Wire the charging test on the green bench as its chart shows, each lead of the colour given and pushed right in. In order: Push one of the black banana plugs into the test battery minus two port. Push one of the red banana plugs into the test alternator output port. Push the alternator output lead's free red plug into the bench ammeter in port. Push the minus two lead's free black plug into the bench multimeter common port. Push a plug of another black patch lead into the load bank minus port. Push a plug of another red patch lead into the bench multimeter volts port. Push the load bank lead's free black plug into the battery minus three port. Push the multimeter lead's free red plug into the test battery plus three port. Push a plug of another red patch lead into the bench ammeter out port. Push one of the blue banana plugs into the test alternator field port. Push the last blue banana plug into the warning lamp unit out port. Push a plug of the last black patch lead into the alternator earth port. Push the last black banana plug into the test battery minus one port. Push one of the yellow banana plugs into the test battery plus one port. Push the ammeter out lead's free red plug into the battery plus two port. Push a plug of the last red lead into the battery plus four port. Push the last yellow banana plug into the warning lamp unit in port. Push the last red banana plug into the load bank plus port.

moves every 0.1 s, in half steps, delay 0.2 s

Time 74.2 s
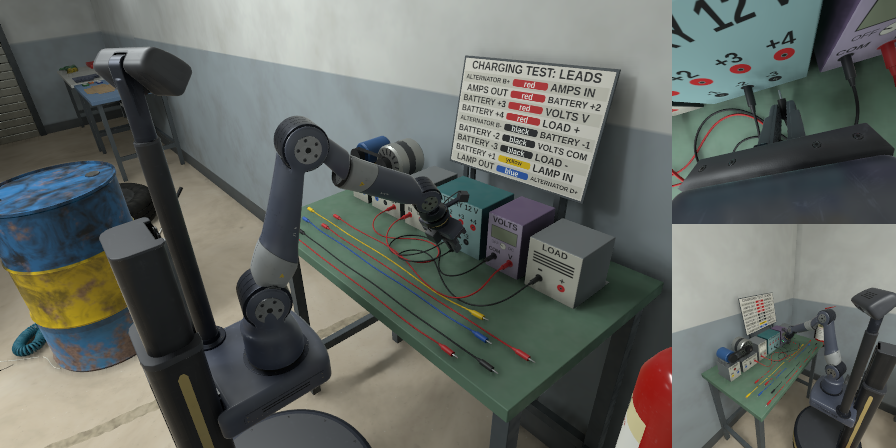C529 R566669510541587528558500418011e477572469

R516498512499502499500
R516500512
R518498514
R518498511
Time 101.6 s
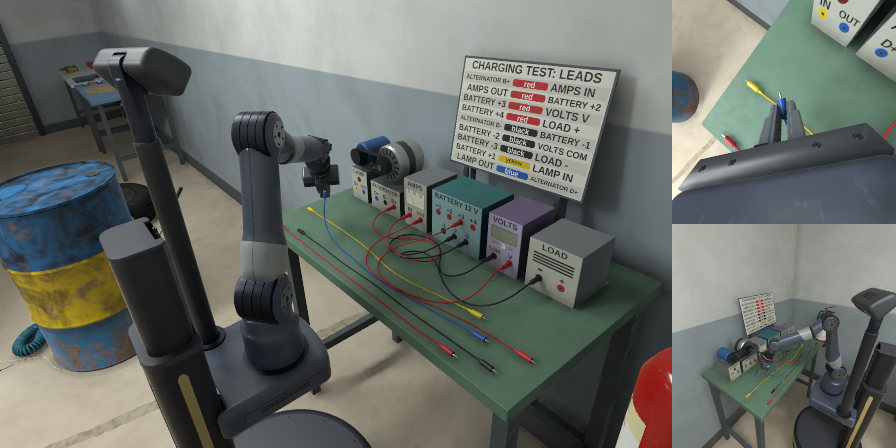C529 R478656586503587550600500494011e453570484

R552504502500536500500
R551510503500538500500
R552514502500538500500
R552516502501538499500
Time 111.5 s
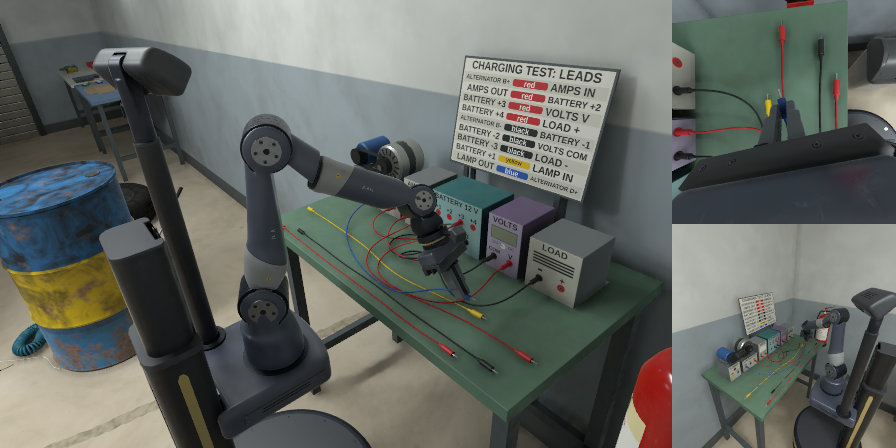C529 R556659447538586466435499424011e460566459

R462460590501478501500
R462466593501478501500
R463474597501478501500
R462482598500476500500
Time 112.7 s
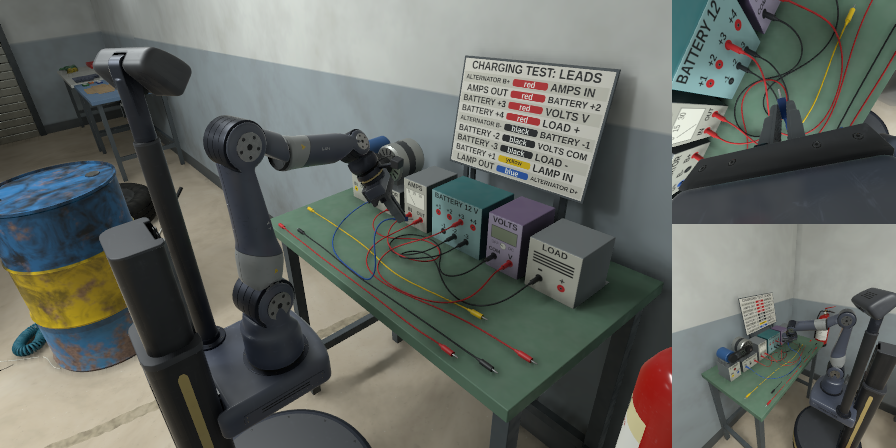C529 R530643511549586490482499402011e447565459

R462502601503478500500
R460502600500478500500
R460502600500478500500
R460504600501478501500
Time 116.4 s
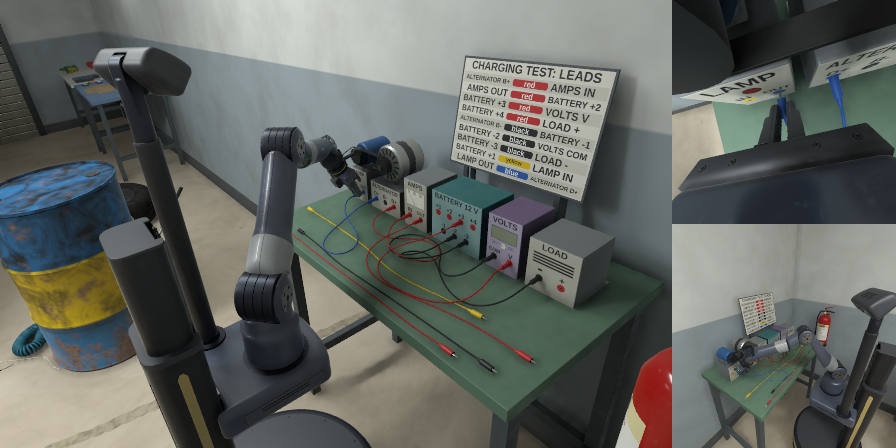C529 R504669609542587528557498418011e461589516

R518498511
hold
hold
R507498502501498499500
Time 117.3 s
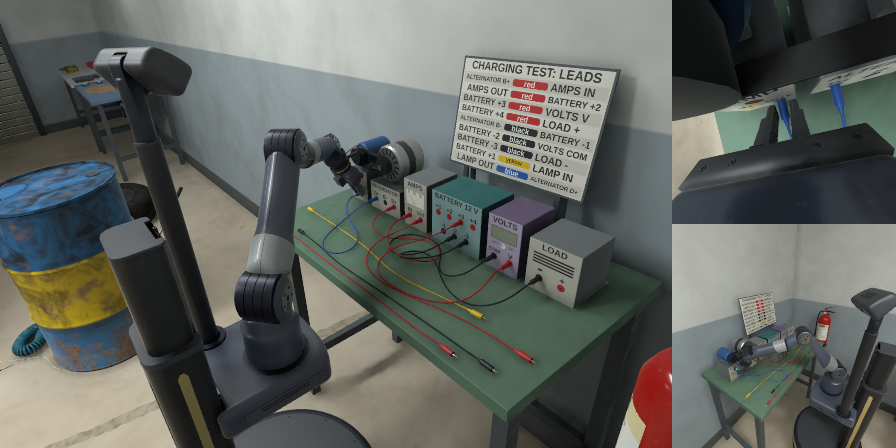C529 R506669610541587527557498418019e462590517

R493484493
R487468488500498500500
R476452482500486500500
R467444475500474500500
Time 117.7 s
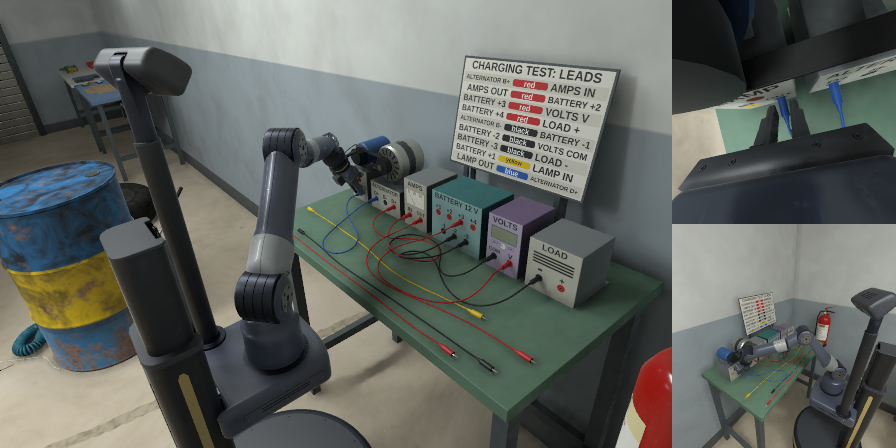C529 R505667609541587527558498418019e461589517

R461446465500468500500
R456458459500466500500
R451468458500464500500
R450474456500464500500
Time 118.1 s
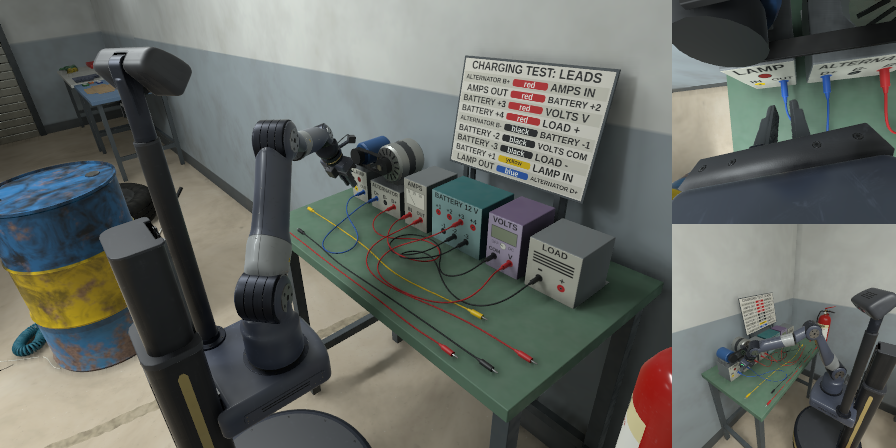C529 R498656603535587535572498431019e458581507

R449482452500464500500
R448490450500464500500
R446496452500464500500
R446498452499464501500
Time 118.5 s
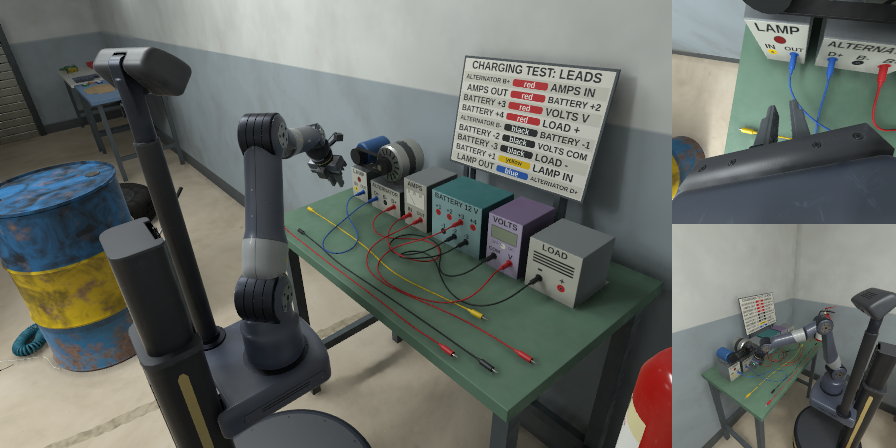C529 R487652593525587543588498453019e454573493

R449500452500464503500
R448500450501464501500
R448500450500464500500
R446504452500464500500
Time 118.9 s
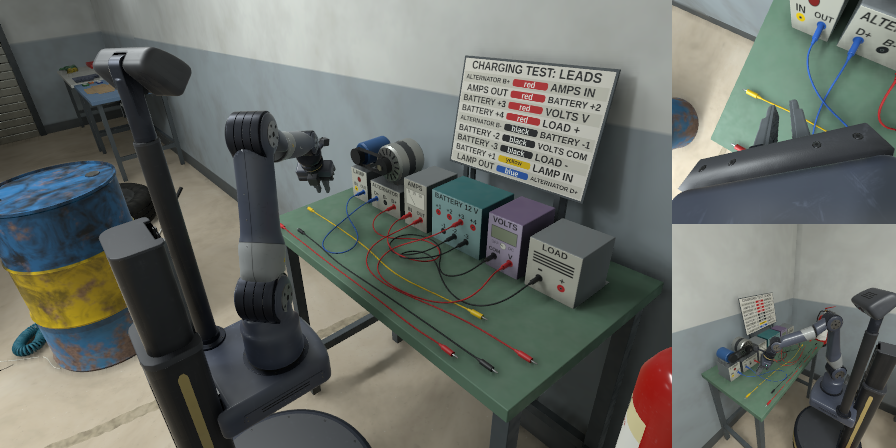C529 R475652583512587548598498479019e451568481

R450512453499464501500
R453520456499464501500
R456528459500464500500
R458536462500464500500
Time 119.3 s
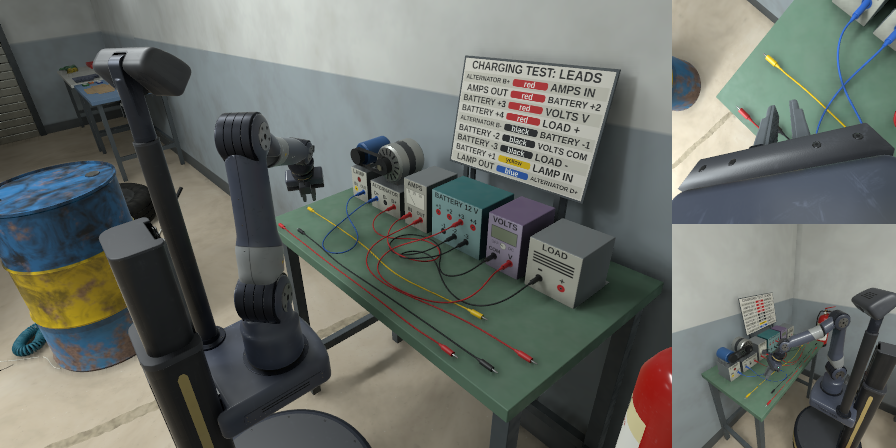C529 R463654573498587549600498507019e448566471

R470544473501466501500
R484548482500468503500
R494542490499474501500
R498530494500482500500
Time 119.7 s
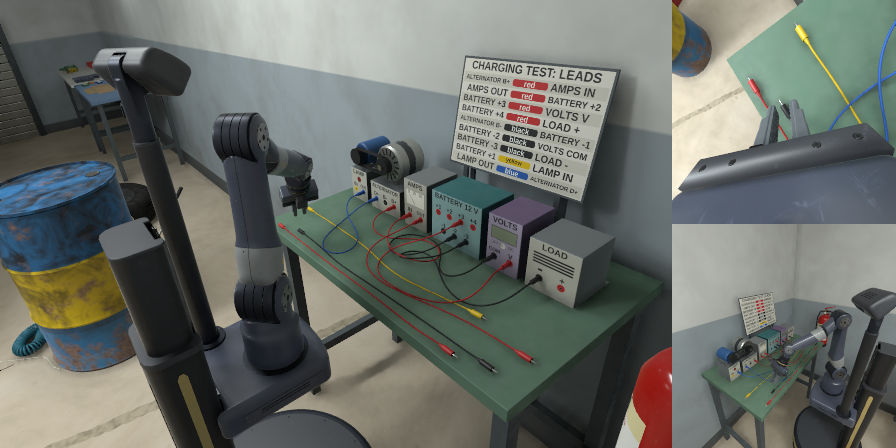C529 R455663566485587548595499533019e448566469

R499514499
R501504499500498500500
hold
R501498499
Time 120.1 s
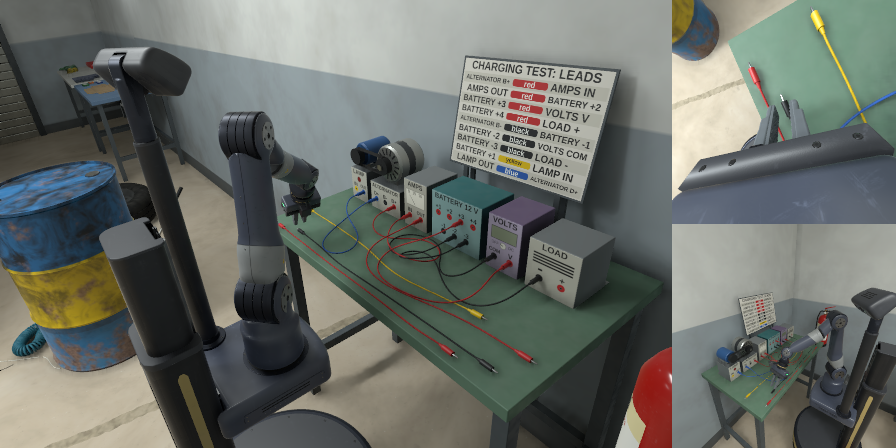C529 R455668566480587546590499543019e449567474

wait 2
R500504500500494500500
R500512500500486500500
R500524500500480500500
R500532500500478500500
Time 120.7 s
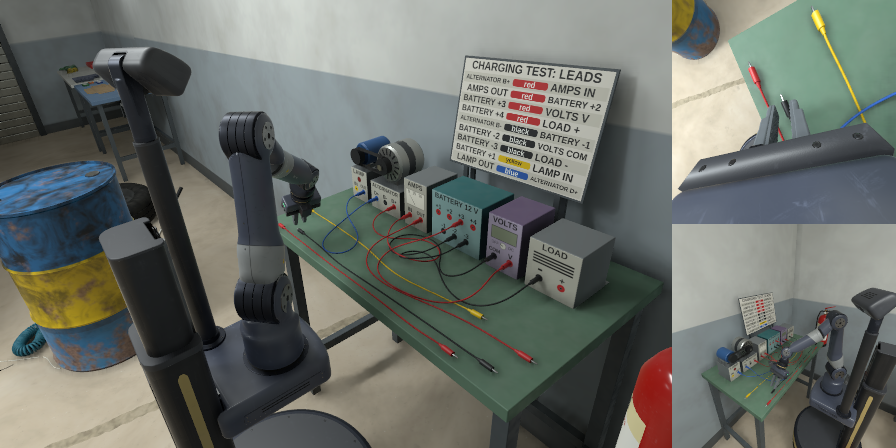C529 R455668566479587545590499545019e450567475

R500534500500484500500
R501532499
R500522497500498500500
R500510497
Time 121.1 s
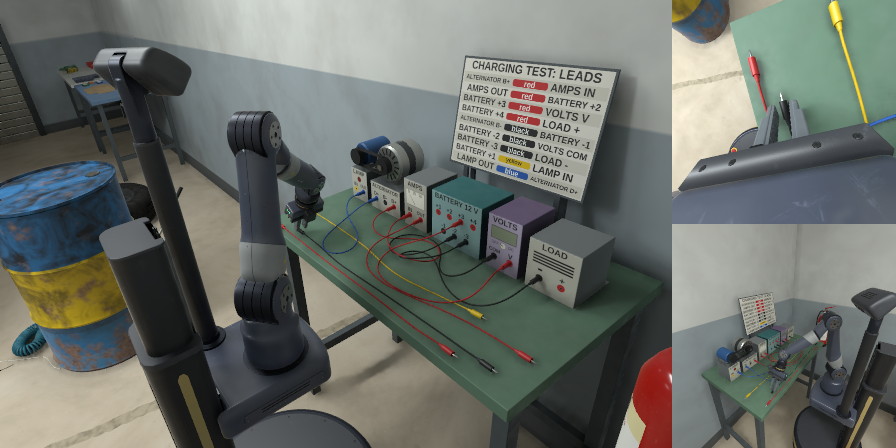C529 R455674566473587542583499556019e452569481

hold
hold
R501502499500500500481
hold
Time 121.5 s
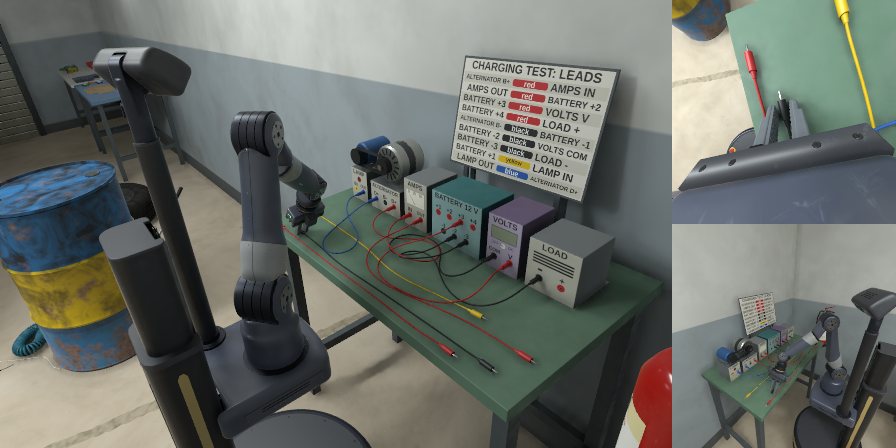C529 R455678566472587541582499557019e453569484

hold
hold
R501500499
R501484499
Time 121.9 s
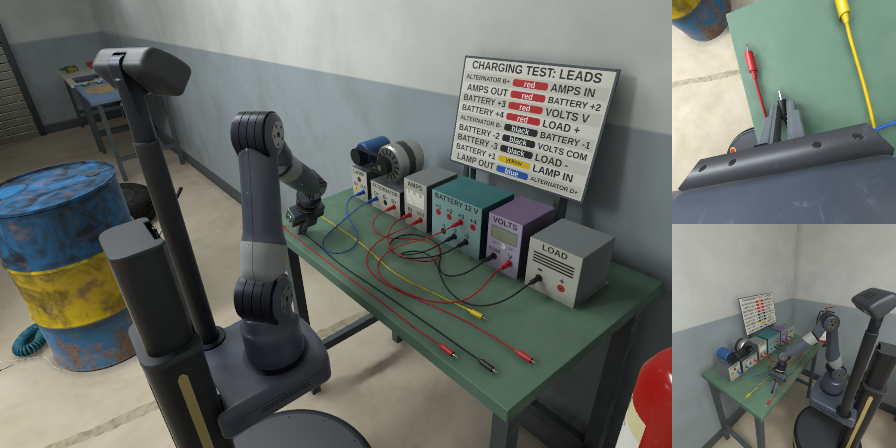C529 R455678566472587541582499558011e453569484

R501466499500504500500
R503448500500516500500
R508442500500528500500
R527450503500534500500
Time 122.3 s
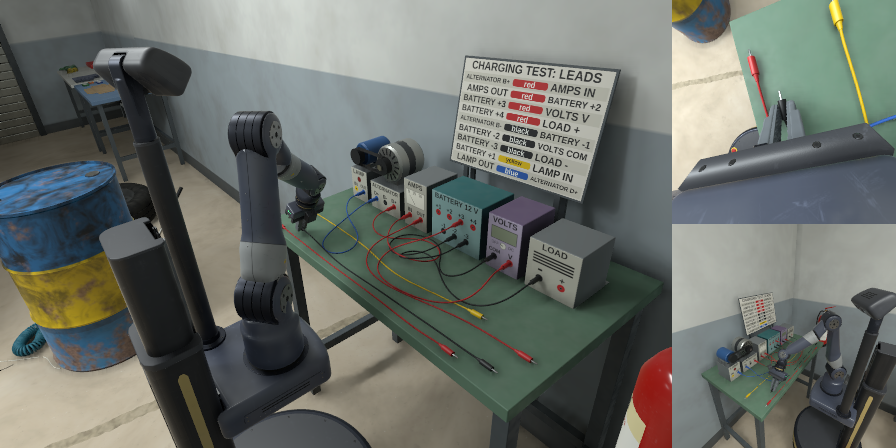C529 R455673566473587542584499555011e452569481

R544462507500536500500
R553468509500536500500
R558470508500536500500
R559472509500538500500
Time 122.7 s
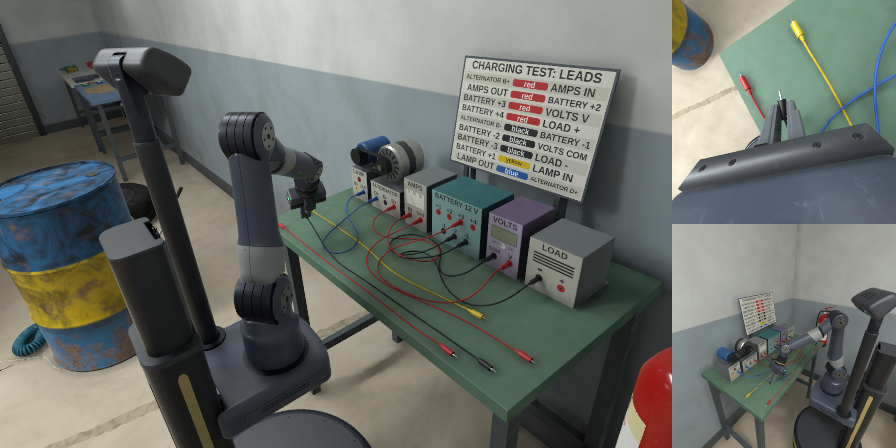C529 R462663567485587547595499532011e450566473

R557474510501538499500
R557480510501536499500
R556486509500536500500
R557490510500538500500
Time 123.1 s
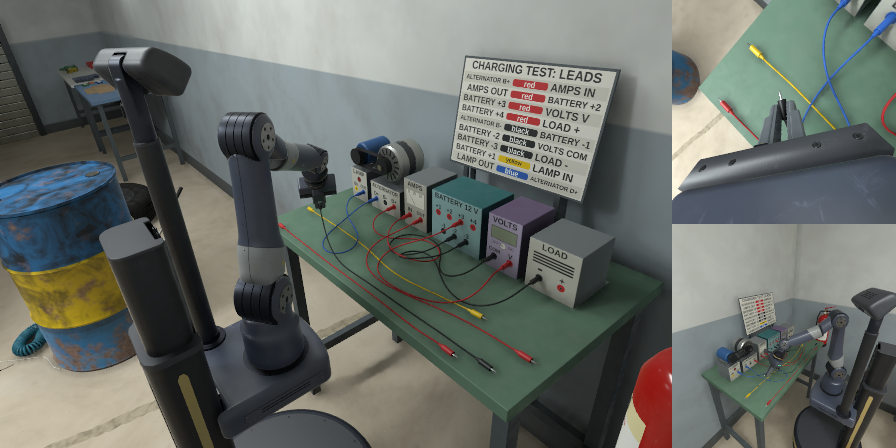C529 R473658570497587550600499508011e450566471

R557494510500538500500
R559500512500536500500
R559506512500536500500
R559512512501538499500
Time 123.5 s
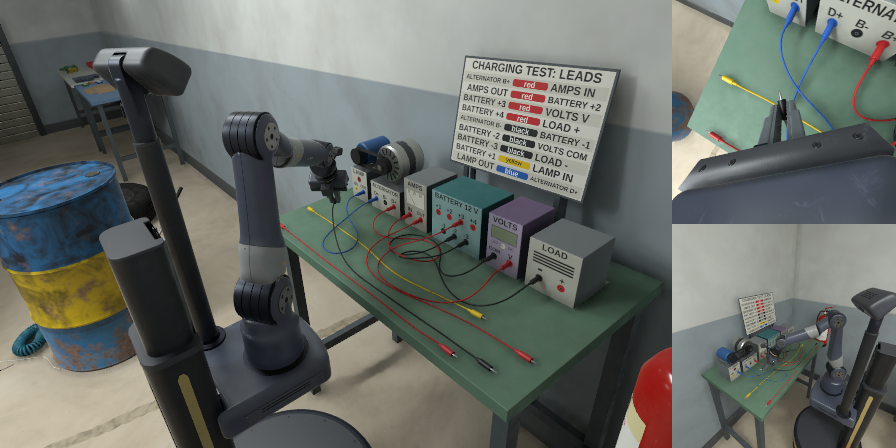C529 R487656572512587548597500476011e452567474

R559514512501538499500
R559516512500536500500
R559518512500536500500
R557520513499538499500
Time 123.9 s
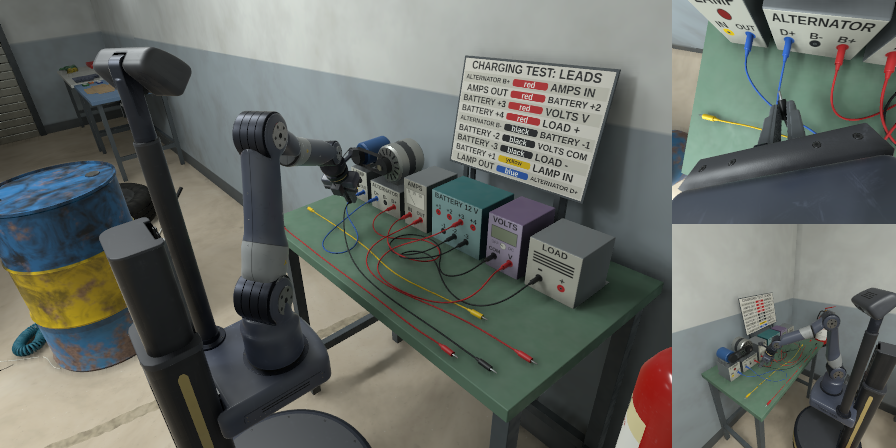C529 R498658575524587544588500453011e455569481

R553524514499538499500
R543528512501534499500
R535530512501530499500
R524526508500524500500
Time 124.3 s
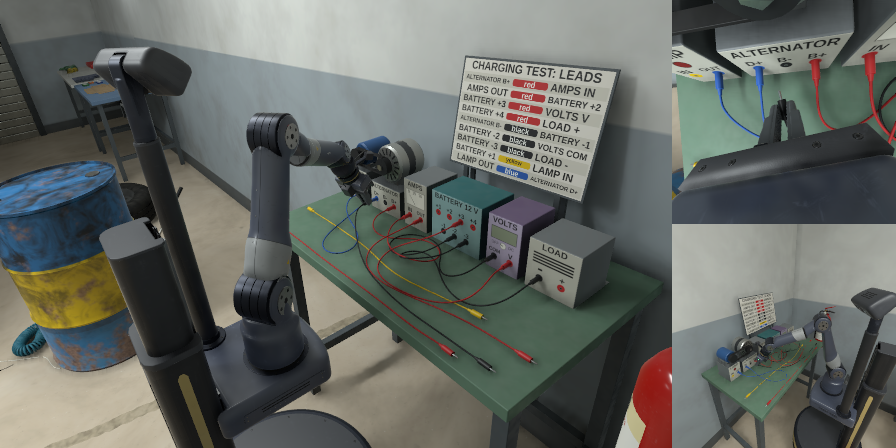C529 R512664579536587534570499428011e460573490

R514520506500516500500
R505510503
R501500499501502499500
hold
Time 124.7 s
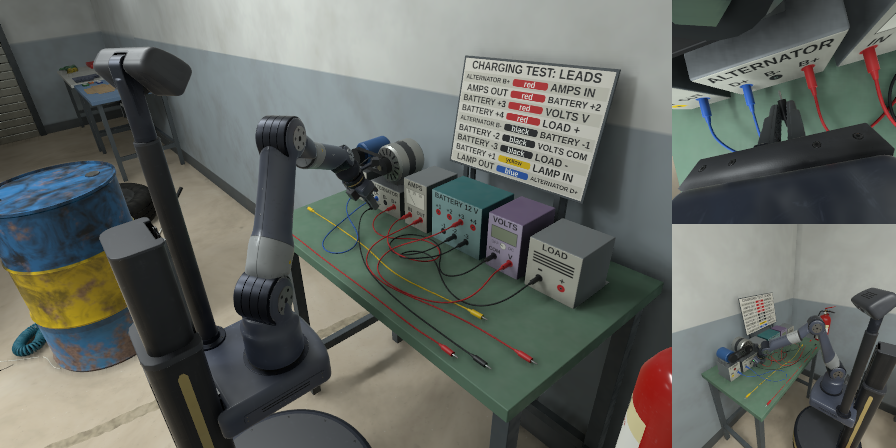C529 R516669581541587528557499418011e463577498

R499498499
R500498500
R508498503
R518498508501502501500
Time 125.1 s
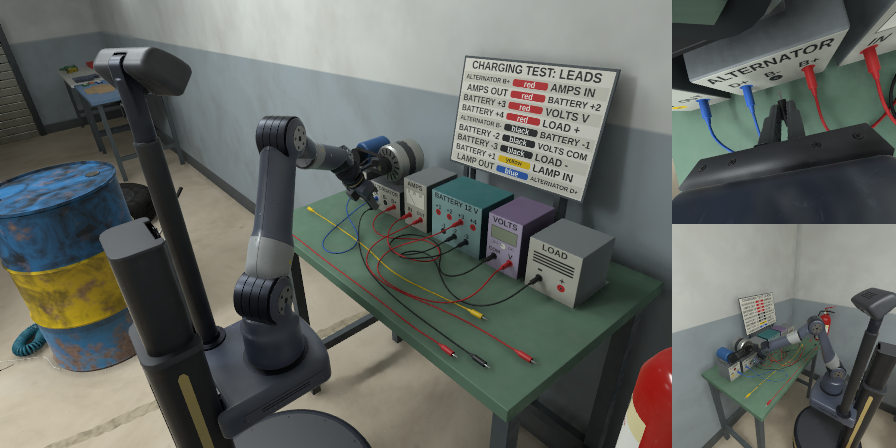C529 R516669582542586528557499418011e463577498

R521498511
R519498510
R518498508
R516496509
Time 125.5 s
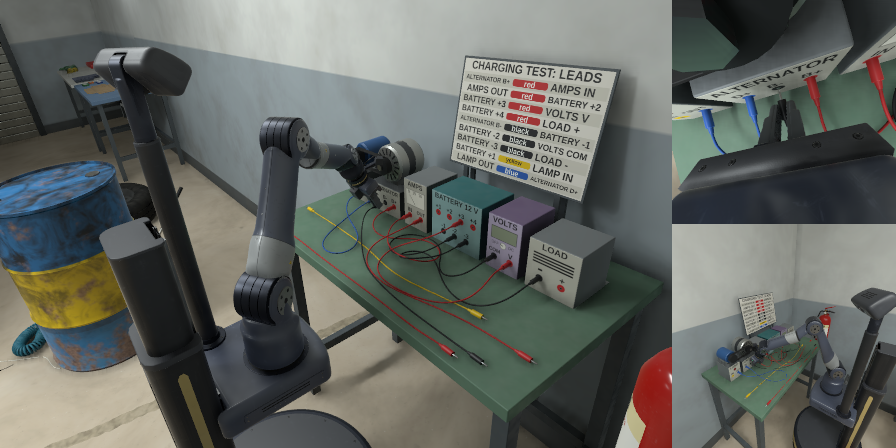C529 R520669584541587528556500417011e465578500

R518496511
R518496511
R516496509
hold
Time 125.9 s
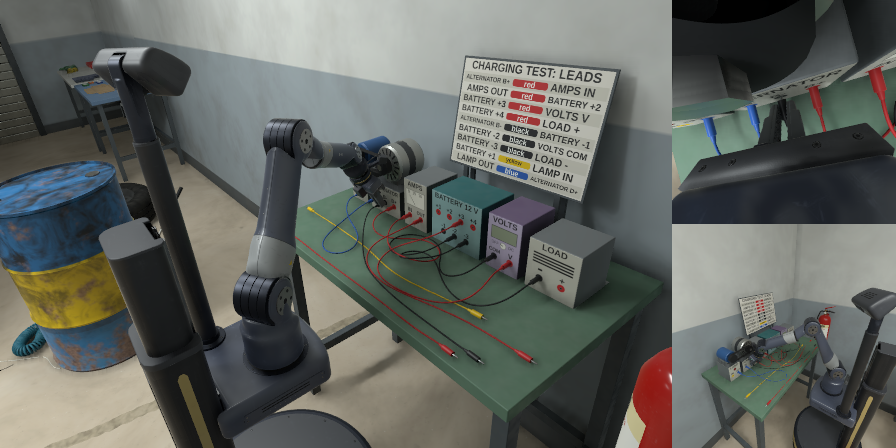C529 R522669585541587527556499417011e467580502

hold
R504498502501500499500
R499498499500500500510
R499498499500500500507
hold
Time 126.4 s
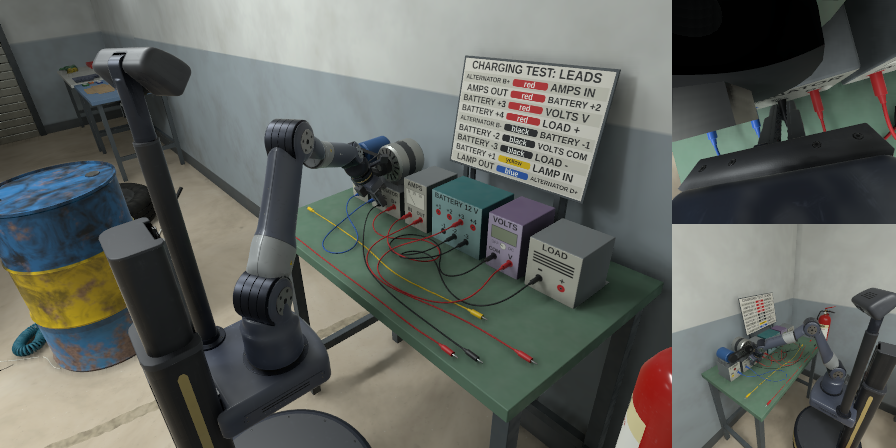C529 R523669586540587527556499417011e467580502

hold
hold
R497502497
R496504496501498499500
R499504496
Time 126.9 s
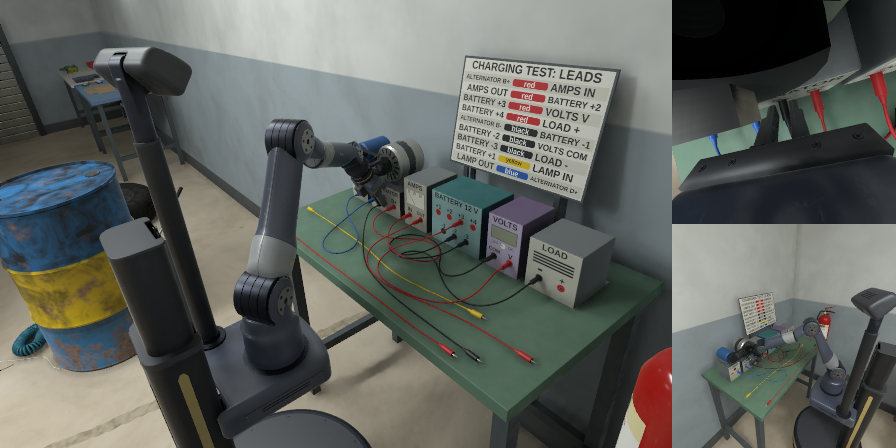C529 R523669586540587527556499417018e467580502

hold
hold
R500498497501500499482
hold
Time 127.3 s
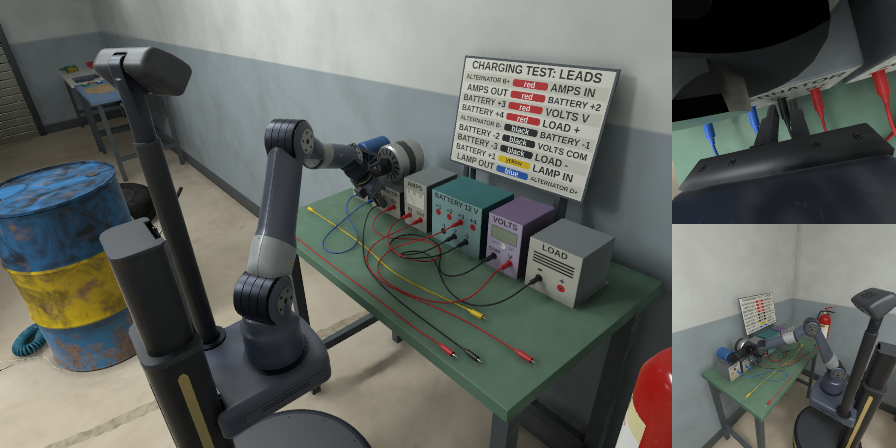C529 R523670586541587528557499418018e467580502

R497498497500500500500
hold
R499498499
R503498500
R505496503
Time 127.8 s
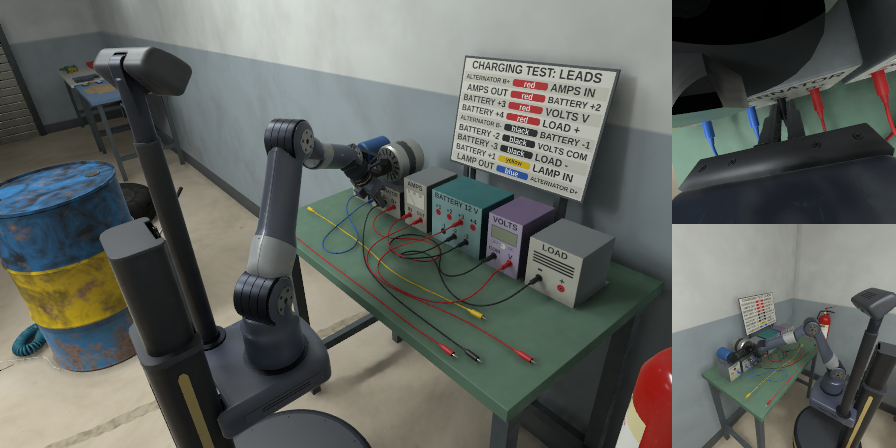C529 R523670586541587528557499418011e467580502

R510496505
R512498508
R514498509
hold
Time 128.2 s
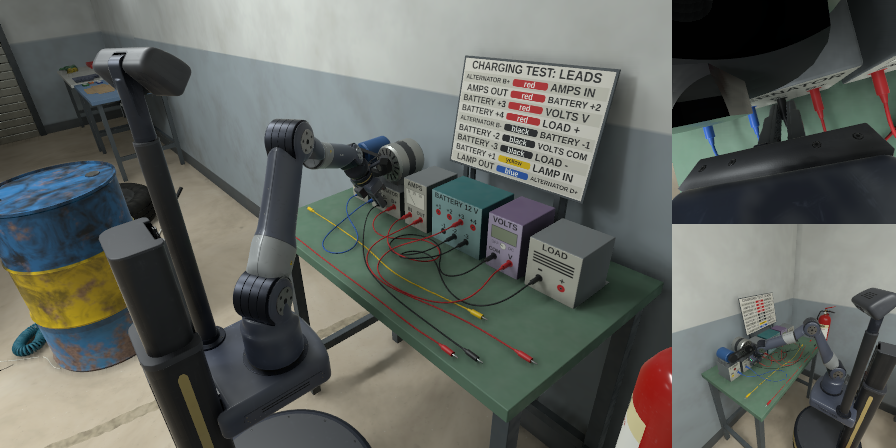C529 R523670586540587527557499418011e467581503

hold
R505498503501500499500
R500498500500500500510
R499498499500500500508
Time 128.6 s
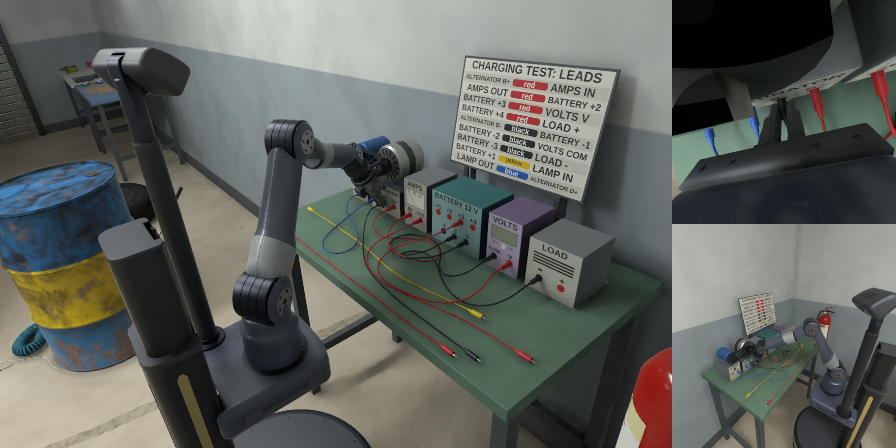C529 R523670586540588527557499418011e467581503

hold
hold
R499496496
R493482493
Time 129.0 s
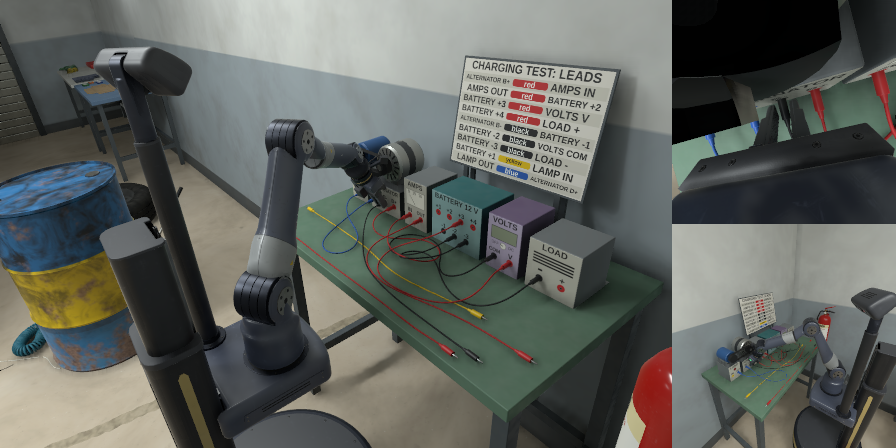C529 R523670586540588526557499418019e467581503

R487464485501502501500
R482444468501508501500
R484432450500516500500
R499436426500522500500
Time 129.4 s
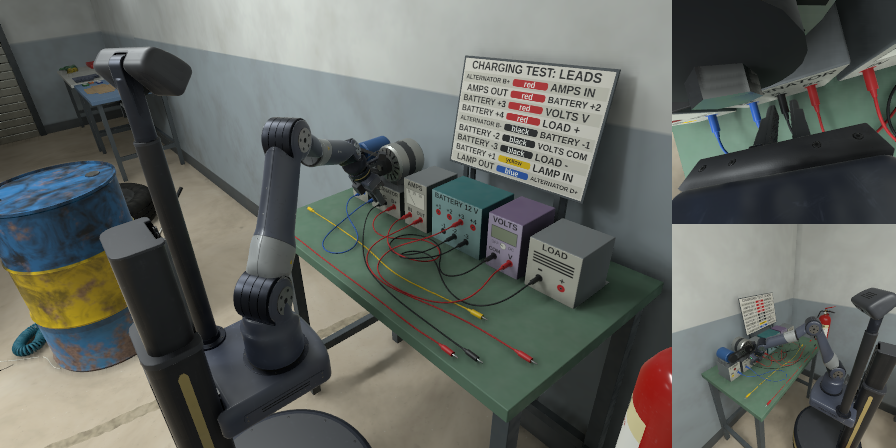C529 R521665584540588526556499417019e466579500

R515448406500524500500
R524454398500526500500
R524456398500526500500
R524462395499524499500
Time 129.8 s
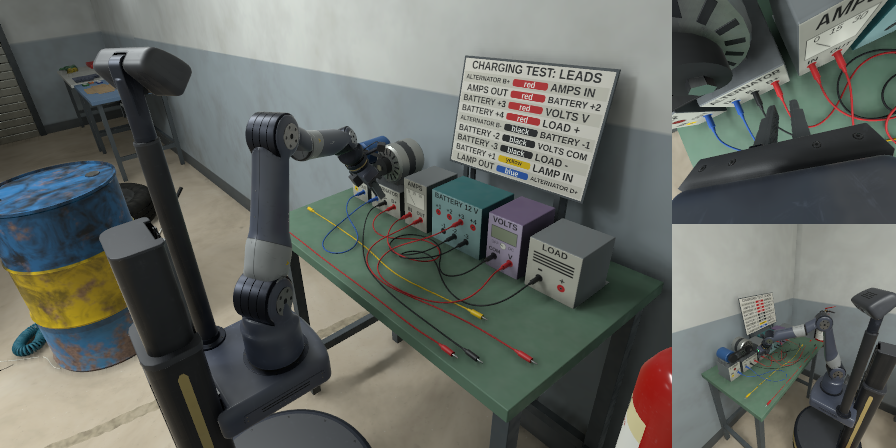C529 R522652567544588520542500409019e460572487

R525468392499524499500
R525476392499526501500
R525482392499526501500
R525490392499526499500
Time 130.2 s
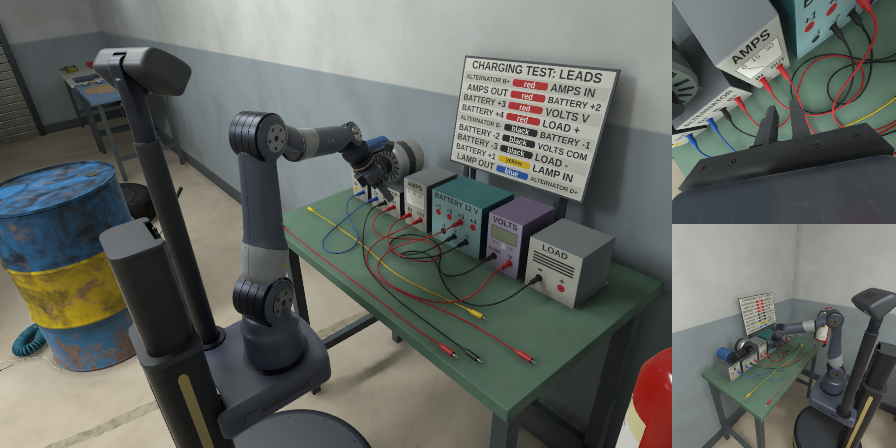C529 R527645544547587511524500403019e455567473

R525496390499526499500
R526498388500524500500
R526500391500524500500
R525500390499526499500
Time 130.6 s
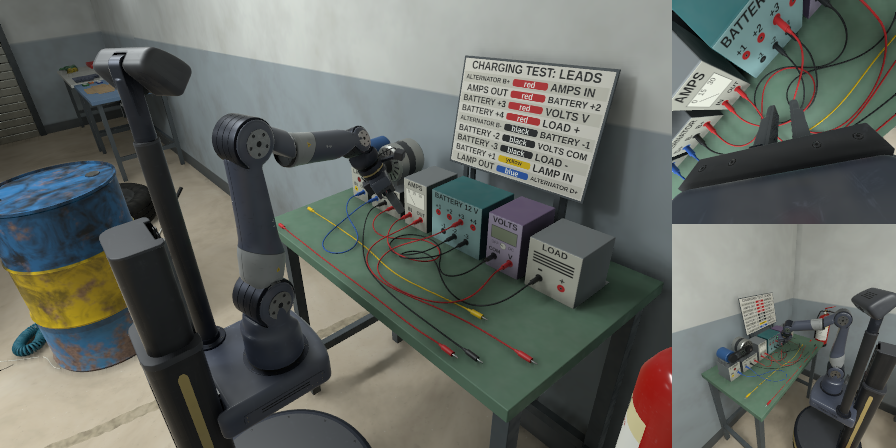C529 R531643523548587503507499400019e450565463

R525500390497526500500
R526500391497524500500
R526500391499524499500
R526500388499526499500
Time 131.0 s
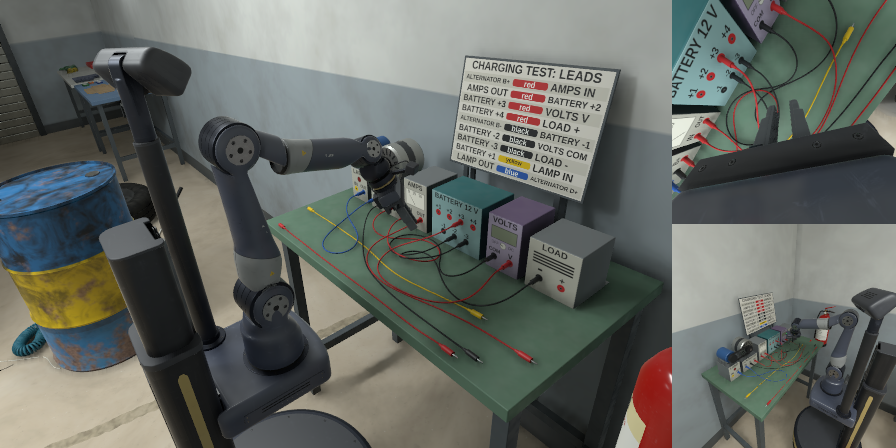C529 R537643497548587493486499401019e444565457

R526500388500526500500
R526504391500524500500
R526508391499524499500
R526516391497526500500
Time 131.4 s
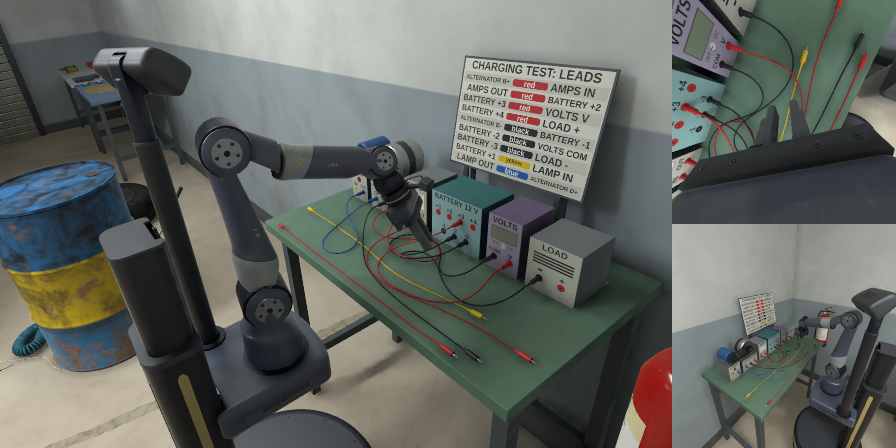C529 R543643473546587484468500405019e441565455

R525522392497526500500
R526528394499526499500
R524536395499524499500
R526542397497524500500
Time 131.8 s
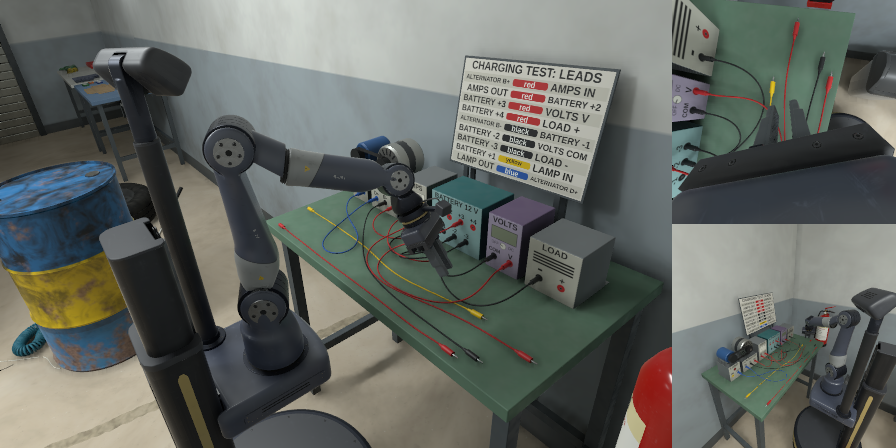C529 R547646453543587476453499412019e445565457

R524546401497524500500
R522556413499526499500
R518562430499526499500
R511558458499518499500
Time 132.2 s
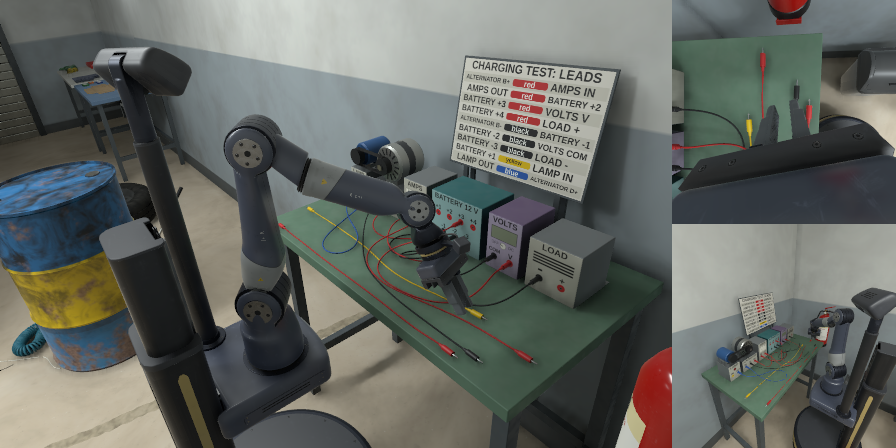C529 R553656428537587468436499423019e456566456

R504544483499512499500
R500526497
hold
hold
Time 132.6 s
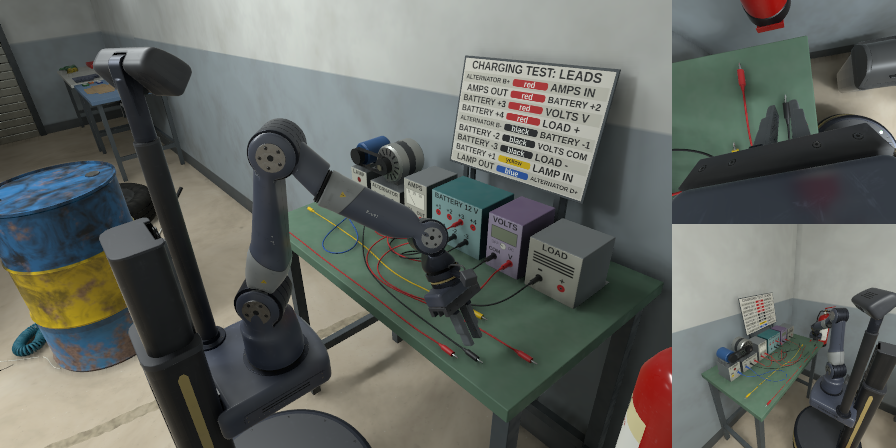C529 R555668421533587463426499432019e467568453

hold
hold
hold
R501500501
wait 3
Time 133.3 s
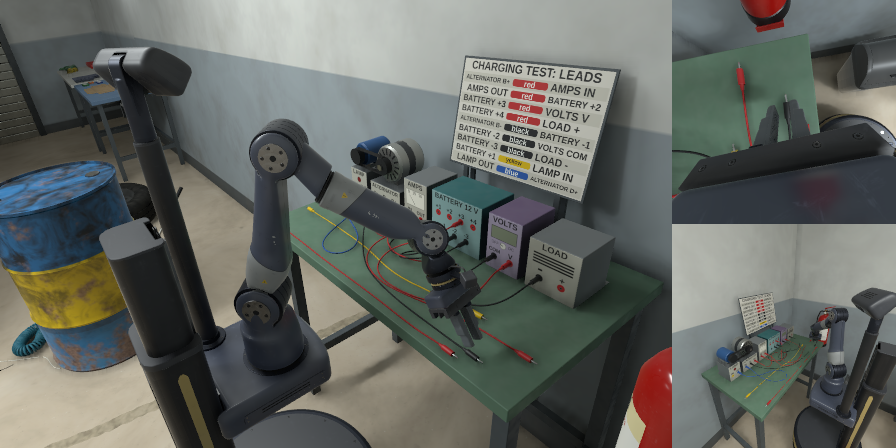C529 R555668421533587463426499432019e468568453

R499506501500506500500
R499514501500512500500
R497524503500518500500
R497530503500522500500
R500534503500516500500
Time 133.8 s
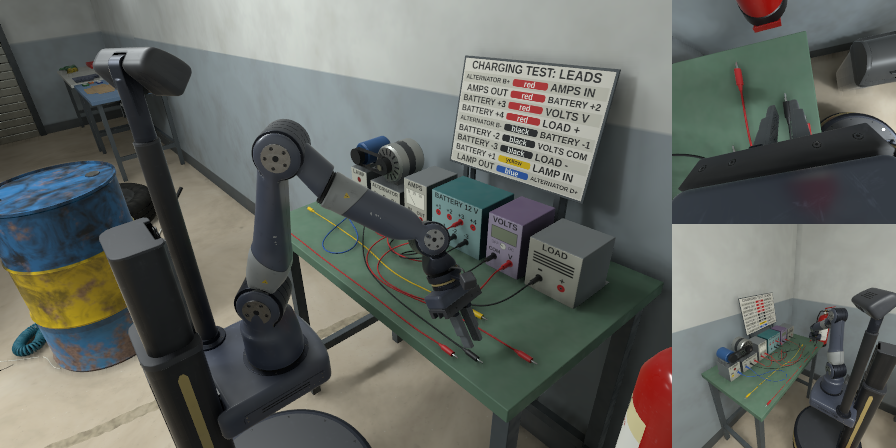C529 R555669421532587461424499436019e470569453

R499534501
R497522500
R499510499500500500500
hold
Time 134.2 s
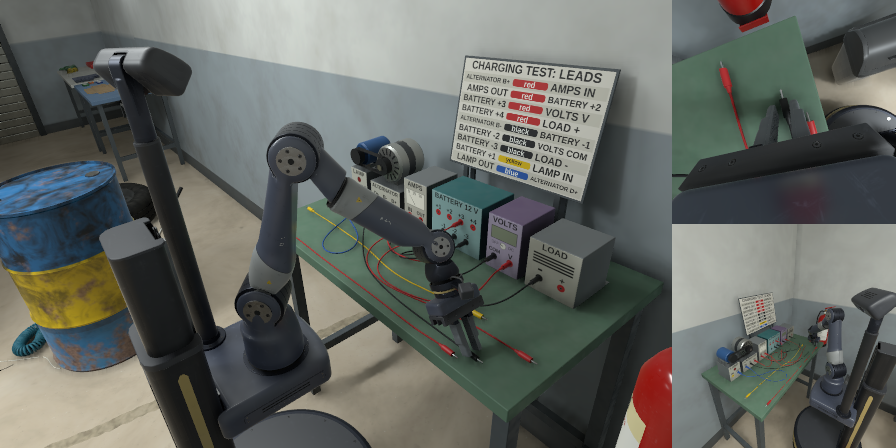C529 R555677422527587458417499445019e476571453

hold
R500502500501500501481
hold
hold
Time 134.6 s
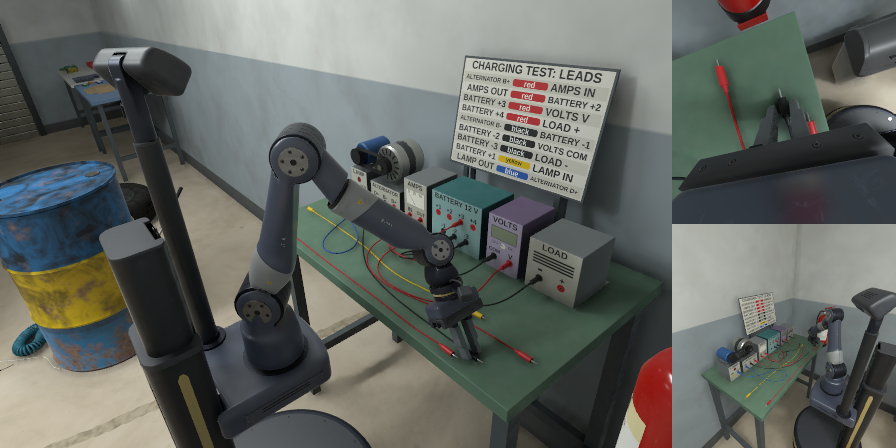C529 R555678422527587458417499444019e477571453

hold
R497500497
R499484499
R499464501500498500500
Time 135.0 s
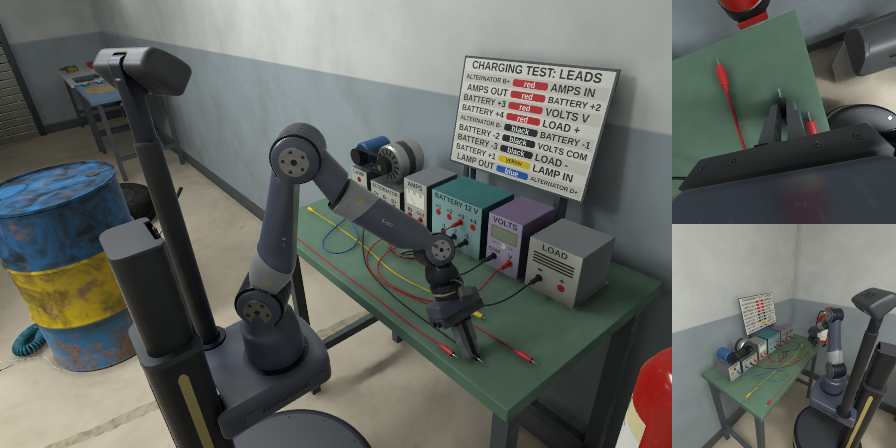C529 R555678422527587458417499444011e477571453

R499436511500486500500
R497416524500474500500
R496412547500468500500
R495420566500464500500
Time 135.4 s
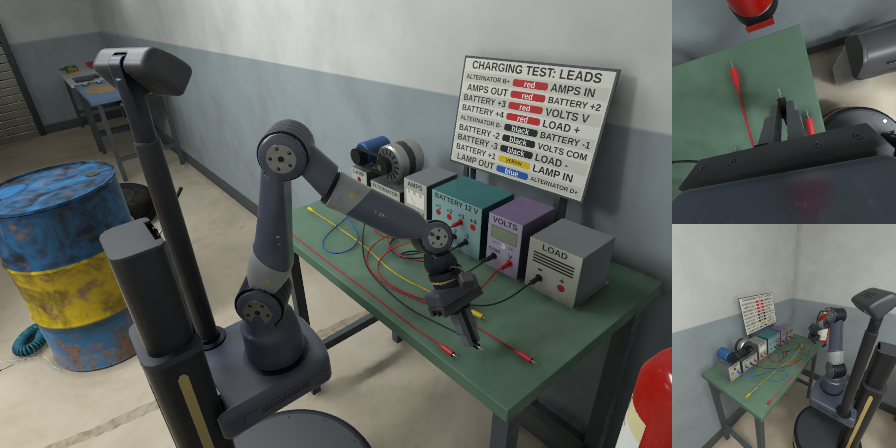C529 R555668423530587460421499439011e471569454

R494426578500462500500
R494434580500464500500
R495448588501464501500
R494462596501462501500
